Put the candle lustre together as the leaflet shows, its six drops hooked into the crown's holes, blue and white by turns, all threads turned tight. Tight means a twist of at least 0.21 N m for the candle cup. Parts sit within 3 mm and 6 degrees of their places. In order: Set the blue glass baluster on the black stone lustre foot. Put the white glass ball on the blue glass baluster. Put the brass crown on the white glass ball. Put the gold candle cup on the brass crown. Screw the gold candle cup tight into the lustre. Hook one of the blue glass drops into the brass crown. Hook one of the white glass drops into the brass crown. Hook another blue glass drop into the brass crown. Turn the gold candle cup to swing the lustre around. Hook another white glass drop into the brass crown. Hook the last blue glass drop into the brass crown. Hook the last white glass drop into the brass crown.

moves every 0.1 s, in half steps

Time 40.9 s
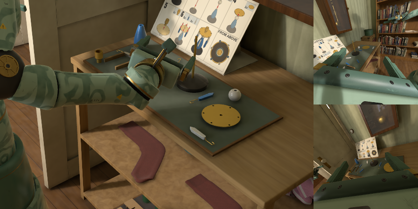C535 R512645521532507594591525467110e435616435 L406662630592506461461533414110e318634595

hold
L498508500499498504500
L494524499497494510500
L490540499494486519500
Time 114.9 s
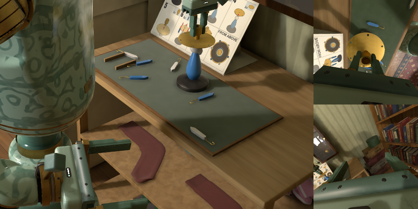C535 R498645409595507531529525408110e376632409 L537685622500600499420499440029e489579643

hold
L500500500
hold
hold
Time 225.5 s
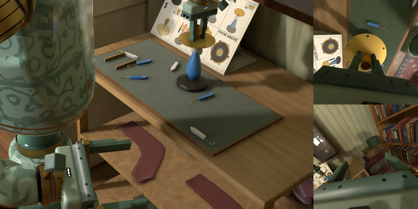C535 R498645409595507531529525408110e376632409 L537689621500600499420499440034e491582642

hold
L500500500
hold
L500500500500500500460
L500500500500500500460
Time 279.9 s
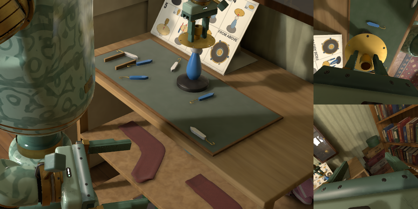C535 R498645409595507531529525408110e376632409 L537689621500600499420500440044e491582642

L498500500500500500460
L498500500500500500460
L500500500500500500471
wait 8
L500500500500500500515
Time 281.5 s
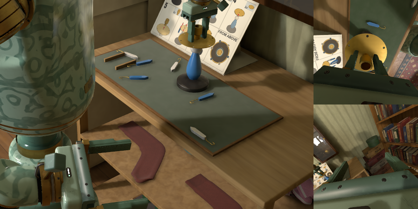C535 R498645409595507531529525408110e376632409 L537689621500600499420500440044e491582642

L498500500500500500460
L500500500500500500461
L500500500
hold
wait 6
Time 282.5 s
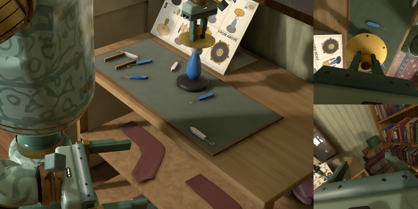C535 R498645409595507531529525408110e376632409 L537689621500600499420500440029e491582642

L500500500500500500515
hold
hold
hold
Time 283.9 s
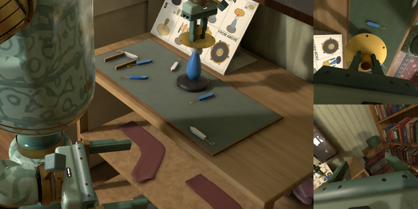C535 R498645409595507531529525408110e376632409 L537689621500600499420500440029e491582642

L500500500500500500515
hold
hold
hold
L500500500500500500460
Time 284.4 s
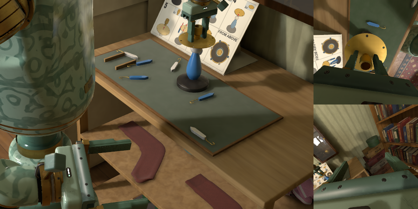C535 R498645409595507531529525408110e376632409 L537689621500600499420500440044e491582642

L500500500500500500460
L500500500500500500461
hold
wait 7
L500500500500500500515
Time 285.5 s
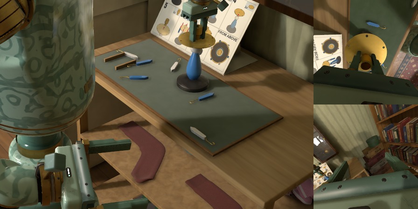C535 R498645409595507531529525408110e376632409 L537689621500600499420500440029e491582642

hold
hold
hold
L498500500500500500460
L498500500500500500460
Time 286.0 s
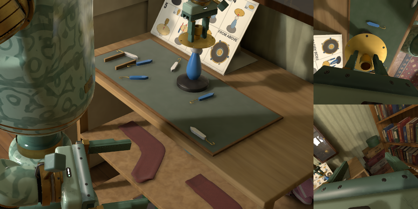C535 R498645409595507531529525408110e376632409 L537689621500600499420500440036e491582642

L500500500500500500464
hold
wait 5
L500500500500500500515
hold
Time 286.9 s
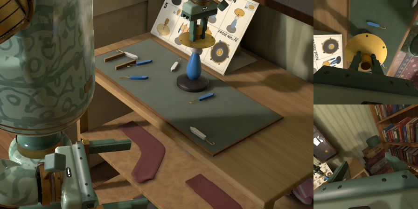C535 R498645409595507531529525408110e376632409 L537689621500600499420500440034e491582642

hold
hold
L498500500500500498460
L498500500500500498460
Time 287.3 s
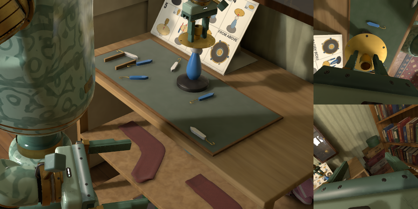C535 R498645409595507531529525408110e376632409 L537689621501600499420500440031e491582642

L500500500498500500460
L500500502500500500490
L500500500500500500490
L500500500500500500490
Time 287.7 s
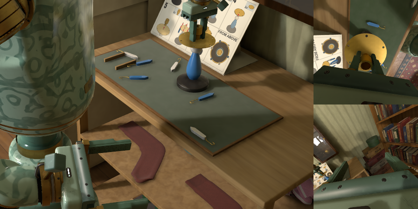C535 R498645409595507531529525408110e376632409 L537689621500600499420500440029e491582642

hold
hold
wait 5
L500500500500500500515
hold
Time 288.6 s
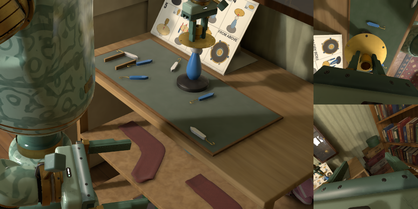C535 R498645409595507531529525408110e376632409 L537689621500600499420500440044e491582642

hold
hold
L498500500500500500460
L498500500500500500460
L500500500500500500464
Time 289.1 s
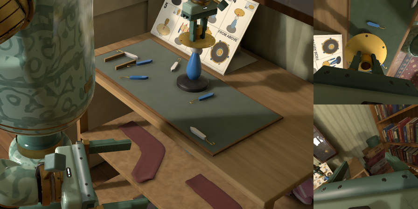C535 R498645409595507531529525408110e376632409 L537689621500600499420500440029e491582642

hold
hold
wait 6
L500500500500500500515
hold
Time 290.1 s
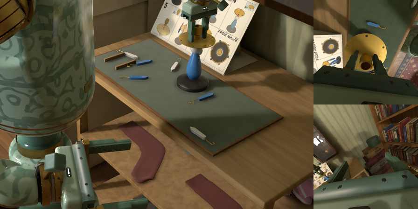C535 R498645409595507531529525408110e376632409 L537689621500600499420500440044e491582642

hold
hold
L500500500500500500460
L500500500500500500460
L498500500500500500465
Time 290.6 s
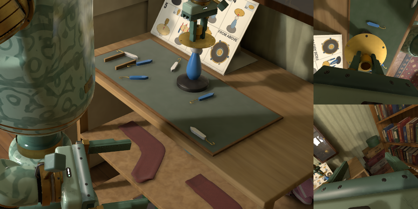C535 R498645409595507531529525408110e376632409 L537689621500600499420500440029e491582642

hold
hold
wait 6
L500500500500500500515
hold
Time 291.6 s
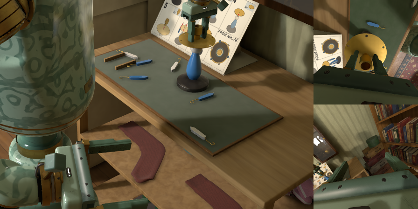C535 R498645409595507531529525408110e376632409 L537689621500600499420500440044e491582642

hold
hold
L500500502500500500460
L500500502500500500460
L498500500500500500464
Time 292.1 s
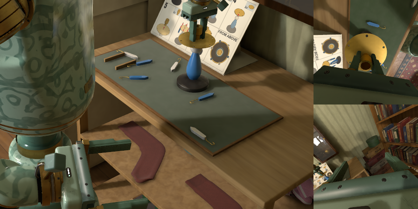C535 R498645409595507531529525408110e376632409 L537689621500600499420500440029e491582642

L500500500
hold
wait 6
L500500500500500500515
hold
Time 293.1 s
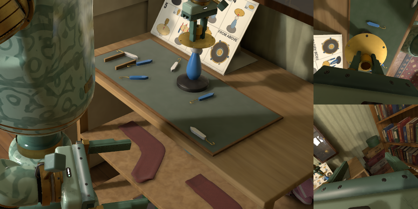C535 R498645409595507531529525408110e376632409 L537689621500600499420500440029e491582642

hold
hold
L498500500500500500460
L498500500500500500460
L500500500500500500460
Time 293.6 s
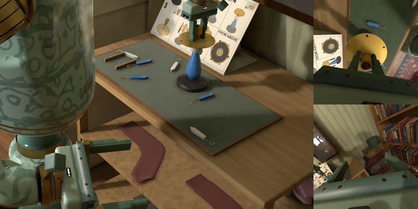C535 R498645409595507531529525408110e376632409 L537689621500600499420500440029e491582642

L500500500500500500490
L500500500500500500490
L500500500500500500490
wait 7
L500500500500500500515
hold
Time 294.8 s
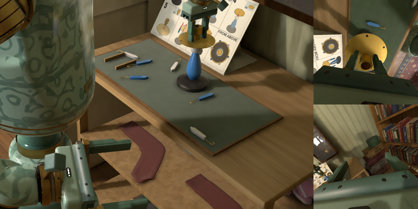C535 R498645409595507531529525408110e376632409 L537689621500600499420500440044e491582642

hold
hold
L500500500500500500460
L500500500500500500460
L500500500500500500460
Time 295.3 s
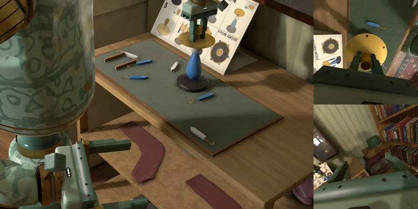C535 R498645409595507531529525408110e376632409 L537689621500600499420500440029e491582642

L500500500500500500490
L500500500500500500490
L500500500500500500490
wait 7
L500500500500500500515
hold
hold
hold
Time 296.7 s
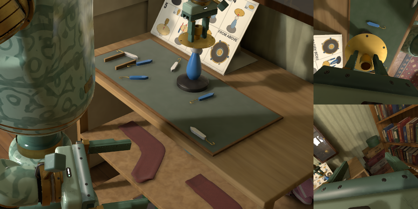C535 R498645409595507531529525408110e376632409 L537689621500600499420500440044e491582642

L498500500500500500460
L498500500500500500460
L500500500498500500464
hold
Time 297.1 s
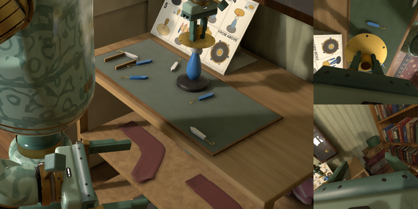C535 R498645409595507531529525408110e376632409 L537689621500600499420499440029e491582642

hold
L500500500500500500500
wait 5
L500500500500500500515
hold
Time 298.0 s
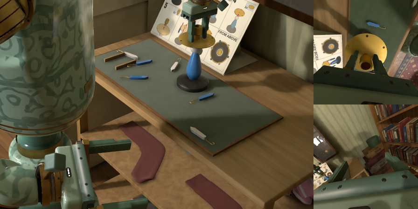C535 R498645409595507531529525408110e376632409 L537689621500600499420500440044e491582642

hold
hold
L498500500500500500460
L498500500500500500460
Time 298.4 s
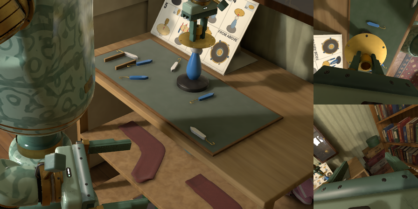C535 R498645409595507531529525408110e376632409 L537689621500600499420500440029e491582642

L500500500500500500471
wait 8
L500500500500500500515
hold
hold
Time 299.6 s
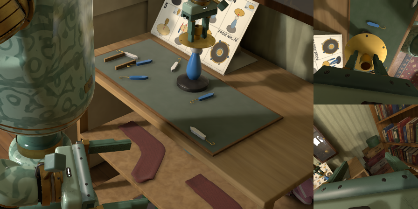C535 R498645409595507531529525408110e376632409 L537689621500600499420500440044e491582642

hold
L498500500500500500460
L498500500500500500460
L500500500500500500471
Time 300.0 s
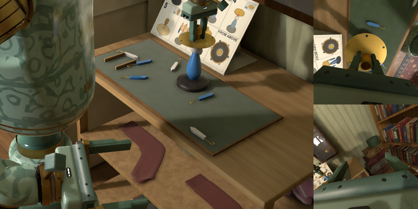C535 R498645409595507531529525408110e376632409 L537689621500600499420500440029e491582642

hold
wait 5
L500500500500500500515
hold
hold
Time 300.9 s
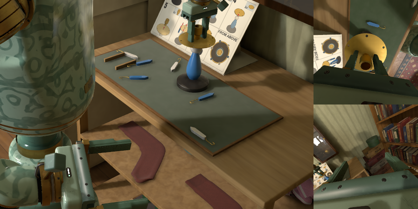C535 R498645409595507531529525408110e376632409 L537689621500600499420500440044e491582642

hold
L500500500500500500460
L500500500500500500460
L498500500500500500468
hold
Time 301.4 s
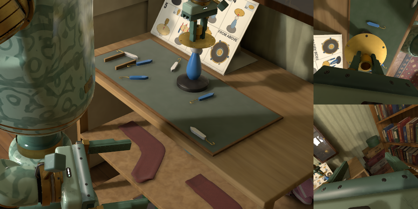C535 R498645409595507531529525408110e376632409 L537689621500600499420500440029e491582642

hold
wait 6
L500500500500500500515
hold
hold
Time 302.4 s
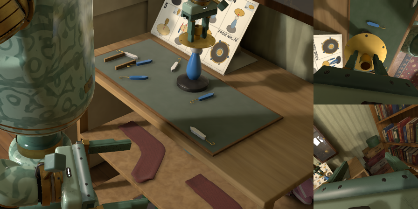C535 R498645409595507531529525408110e376632409 L537689621500600499420500440044e491582642

hold
L500500502500500500460
L500500502500500500460
L500500500500500500468
hold
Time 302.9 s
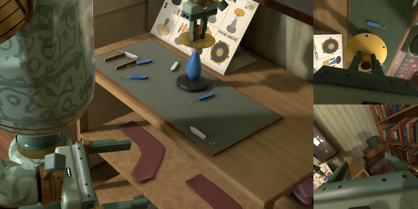C535 R498645409595507531529525408110e376632409 L537689621500600499420500440029e491582642

hold
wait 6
L500500500500500500515
hold
hold
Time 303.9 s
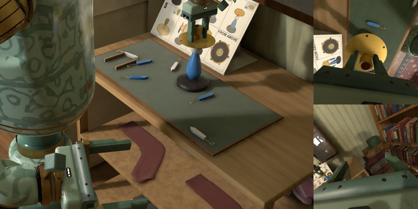C535 R498645409595507531529525408110e376632409 L537689621500600499420500440044e492582642

hold
L500500500500500498460
L500500500500500498460
L498500500500500500464
hold
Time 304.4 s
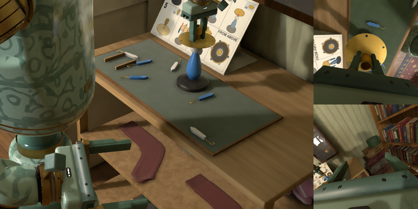C535 R498645409595507531529525408110e376632409 L537689621501600499420500440029e491582642

hold
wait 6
L500500500500500500515
hold
hold
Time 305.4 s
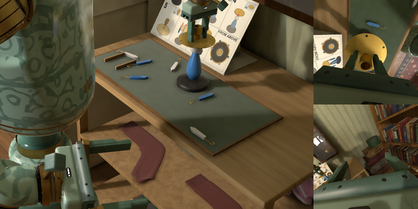C535 R498645409595507531529525408110e376632409 L537689621500600499420500440044e491582642

hold
L500500500500500500460
L500500500500500500460
L500500500500500500471
hold
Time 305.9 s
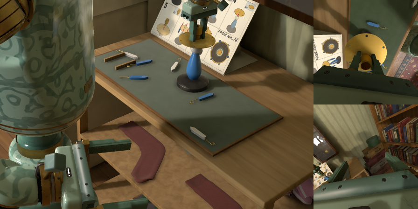C535 R498645409595507531529525408110e376632409 L537689621500600499420500440029e491582642

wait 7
L500500500500500500515
hold
hold
hold
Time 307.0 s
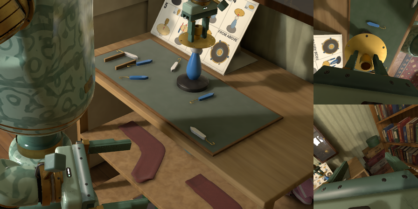C535 R498645409595507531529525408110e376632409 L537689621500600499420500440044e491582642

L498500500500500500460
L498500500500500500460
L500500500500500500460
L500500500500500500490
L500500500500500500490
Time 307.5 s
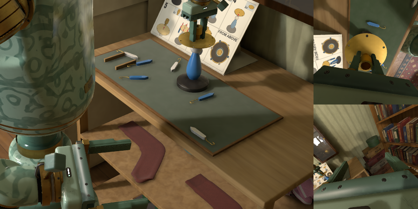C535 R498645409595507531529525408110e376632409 L537689621500600499420500440029e491582642

L500500500500500500490
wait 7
L500500500500500500515
hold
hold
hold
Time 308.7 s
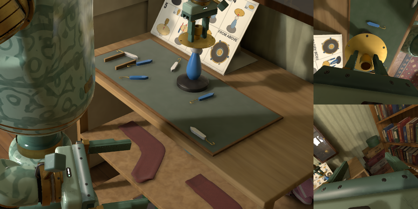C535 R498645409595507531529525408110e376632409 L537689621500600499420500440044e491582642

L498500500500500500460
L498500500500500500460
L500500500498500500461
hold
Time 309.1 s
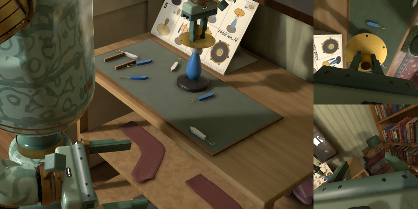C535 R498645409595507531529525408110e376632409 L537689621500600499420499440029e491582642

hold
L500500500500500500500
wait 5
L500500500500500500515
hold
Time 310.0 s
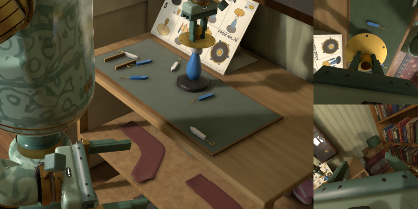C535 R498645409595507531529525408110e376632409 L537689621500600499420500440043e491582642

hold
hold
L500500500500500500460
L500500500500500500460
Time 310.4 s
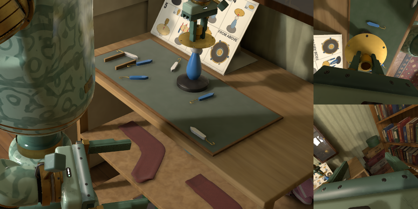C535 R498645409595507531529525408110e376632409 L537689621500600499420500440029e491582642

L498500500500500500470
hold
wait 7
L500500500500500500515
hold
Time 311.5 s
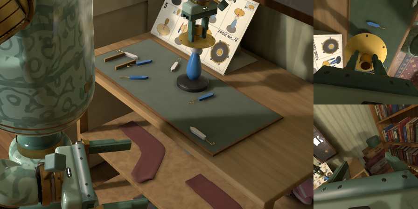C535 R498645409595507531529525408110e376632409 L537689621500600499420500440044e491582642

hold
hold
L500500500500500500460
L500500500500500500460
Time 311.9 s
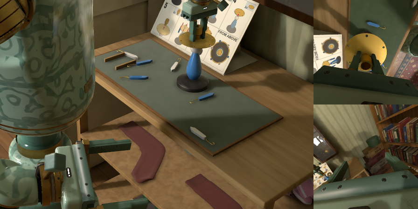C535 R498645409595507531529525408110e376632409 L537689621500600499420500440029e491582642

L500500500500500500470
hold
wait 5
L500500500500500500515
hold
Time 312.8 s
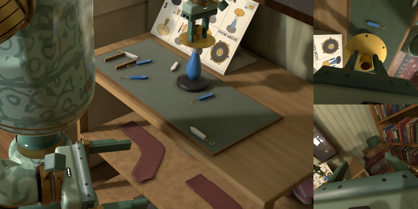C535 R498645409595507531529525408110e376632409 L537689621500600499420500440044e491582642

hold
hold
L498500500500500500460
L498500500500500500460
L500500500500500500470
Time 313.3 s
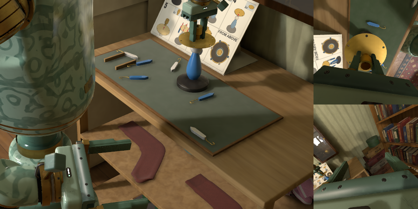C535 R498645409595507531529525408110e376632409 L537689621500600499420500440029e491581642

hold
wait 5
L500500500500500500515
hold
hold
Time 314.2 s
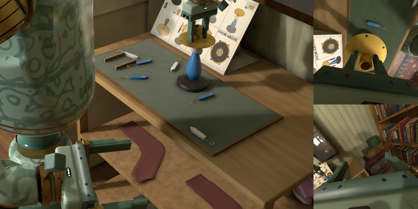C535 R498645409595507531529525408110e376632409 L537689621500600499420500440044e492582642

hold
L500500500500500500460
L500500500500500500460
L498500500500500500460
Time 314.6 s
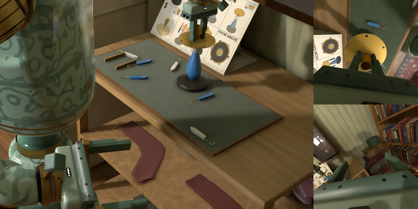C535 R498645409595507531529525408110e376632409 L537689621500600499420500440029e492581642

L498500500498500500490
L498500500498500500490
L498500500500500500490
hold
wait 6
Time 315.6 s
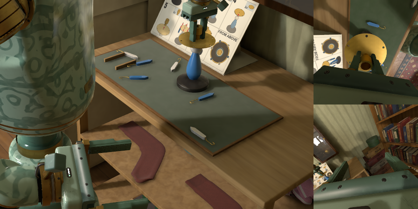C535 R498645409595507531529525408110e376632409 L537689621500600499420500440029e491582642

L500500502500500500515
hold
L498500500
hold
